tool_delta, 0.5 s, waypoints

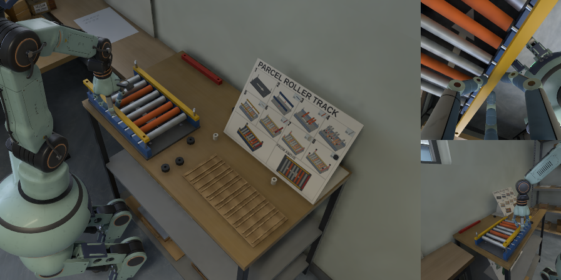R -344 1001 1048, 3 100 1, -74 3 -67, 30, tips 0 -15 147, 23 14 147, -23 14 146. Base. Camera 1108, 0 75 66, 100 0 0

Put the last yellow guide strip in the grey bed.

R500500512500500500485t500510495i498492498m502492498
